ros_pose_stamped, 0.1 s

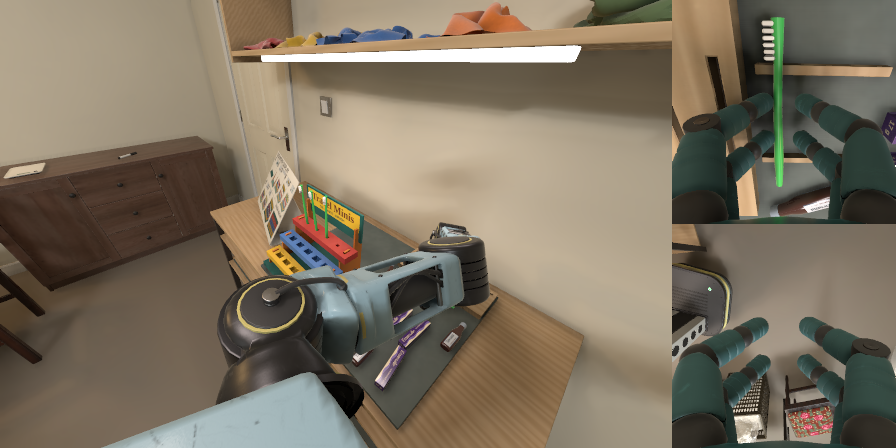R 365 -527 316, 1 -2 -100, 28 -96 2, 24, tips 19 -20 131, 19 20 131, -19 20 131, -19 -20 131. L 545 467 36, 0 1 -100, -93 -36 0, 17, tips 19 16 131, 19 -16 131, -19 -16 131, -19 16 131. Base. Head 70 34. Camera 83 82 647, 28 78 -56, 94 -34 0
right_pose: {position: {x: 0.3646, y: -0.5274, z: 0.3156}, orientation: {x: 0.990, y: 0.139, z: 0.005, w: 0.009}}
right_gripper: {position: 0.0239}
right_thumb: {thumb_x: 0.0187, thumb_y: -0.0200, thumb_z: 0.1307}
right_index: {index_x: 0.0186, index_y: 0.0201, index_z: 0.1312}
right_middle: {middle_x: -0.0186, middle_y: 0.0199, middle_z: 0.1309}
right_ring: {ring_x: -0.0186, ring_y: -0.0203, ring_z: 0.1306}
left_pose: {position: {x: 0.5447, y: 0.4674, z: 0.0358}, orientation: {x: -0.824, y: 0.567, z: 0.001, w: 0.002}}
left_gripper: {position: 0.0167}
left_thumb: {thumb_x: 0.0185, thumb_y: 0.0164, thumb_z: 0.1309}
left_index: {index_x: 0.0186, index_y: -0.0165, index_z: 0.1310}
left_middle: {middle_x: -0.0186, middle_y: -0.0161, middle_z: 0.1310}
left_ring: {ring_x: -0.0186, ring_y: 0.0162, ring_z: 0.1308}
base: {forward: 0.0000, left: 0.0000, turn_left: 0.000}
head: {pan: 1.225, tilt: 0.595}

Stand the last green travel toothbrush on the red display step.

right_pose: {position: {x: 0.3648, y: -0.5272, z: 0.3156}, orientation: {x: 0.990, y: 0.139, z: 0.005, w: 0.009}}
right_gripper: {position: 0.0241}
right_index: {index_x: 0.0186, index_y: 0.0202, index_z: 0.1311}
right_ring: {ring_x: -0.0186, ring_y: -0.0209, ring_z: 0.1306}
left_pose: {position: {x: 0.5488, y: 0.4690, z: 0.0354}, orientation: {x: -0.824, y: 0.567, z: 0.002, w: 0.002}}
left_gripper: {position: 0.0171}
left_thumb: {thumb_x: 0.0185, thumb_y: 0.0166, thumb_z: 0.1310}
left_index: {index_x: 0.0186, index_y: -0.0163, index_z: 0.1307}
left_middle: {middle_x: -0.0186, middle_y: -0.0166, middle_z: 0.1310}
left_ring: {ring_x: -0.0186, ring_y: 0.0166, ring_z: 0.1309}
